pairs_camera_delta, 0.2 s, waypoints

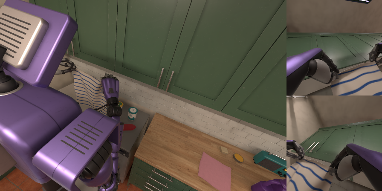R -349 -134 1057, -44 -39 81, 10 -92 -39, 0, tips 26 68 217, 37 89 220, 7 85 218, -22 88 213, -49 92 191. L -652 -256 1123, 84 -4 53, -28 81 51, 0, tips 25 -72 218, 38 -91 221, 7 -90 219, -22 -88 213, -48 -92 191. Camera 1105, 18 -79 -58

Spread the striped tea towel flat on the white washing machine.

R: position x=-50 y=-17 z=+14 rotation rx=+2.7 ry=-0.9 rz=+0.4 thumb thumb_x=+3 thumb_y=+28 thumb_z=-11 index index_x=-2 index_y=-17 index_z=-7 middle middle_x=+1 middle_y=-5 middle_z=-3 ring ring_x=+0 ring_y=+0 ring_z=+0 little little_x=+0 little_y=+1 little_z=+0 | L: position x=-49 y=-17 z=+21 rotation rx=+0.8 ry=-3.6 rz=-3.4 thumb thumb_x=+5 thumb_y=-30 thumb_z=-12 index index_x=-2 index_y=+20 index_z=-8 middle middle_x=+1 middle_y=+8 middle_z=-4 ring ring_x=+0 ring_y=-1 ring_z=+0 little little_x=+0 little_y=-1 little_z=+0
